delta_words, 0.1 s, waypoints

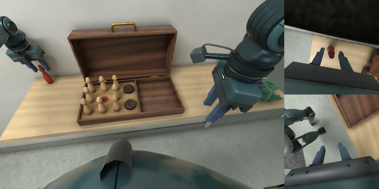R 177 277 198, -8 100 1, 19 1 98, 42. L -477 378 506, -3 98 21, 99 0 12, 47. Base. Head -8 48. Camera 1317, 0 74 67, 100 0 0

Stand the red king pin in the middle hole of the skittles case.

R right 0 tipleft 1 L left 1 down 38 away 2 tipaway 0 B500500500 E496496
